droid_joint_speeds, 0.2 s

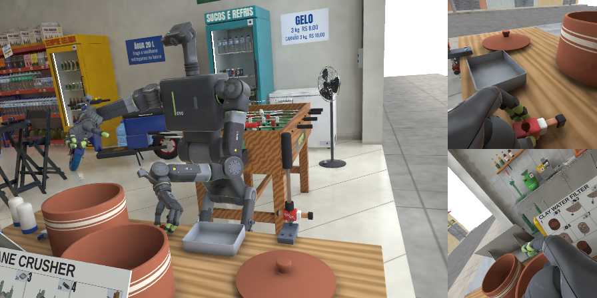R joints 65 57 -68 114 34 -25 126, 537 -104 346, 26 93 -26, 96 -27 0, 96, tips 15 -12 123, 23 106 124, 6 106 125, -10 40 67, -21 39 60. L joints 21 2 -36 87 -36 -94 126, 519 137 25, 57 -5 -82, -9 -100 -1, 20, tips 16 -27 125, 23 -62 126, 7 -62 125, -10 -43 56, -22 -42 51. Torso joints 351. Base. Camera 1320 833 556, -85 -46 -25, -45 89 -10

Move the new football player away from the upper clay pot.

[0.00, 0.00, 0.00, 0.00, 0.00, 0.00, 0.00, 0.00, 0.000, 0.000, 0.000, 0.000, 0.000, 0.000, 0.000, 0.000, 0.000, 0.000, 0.000, 0.000, 0.000, 0.000, 0.000, 0.00, 0.00, 0.00, 0.02, 0.00, -0.01, -0.01, 0.78, -0.006, 0.067, 0.015, 0.002, -0.048, 0.013, 0.001, -0.024, 0.008, 0.000, 0.000, 0.000, 0.000, 0.000, 0.000, 0.000, 0.000, 0.000, 0.00]
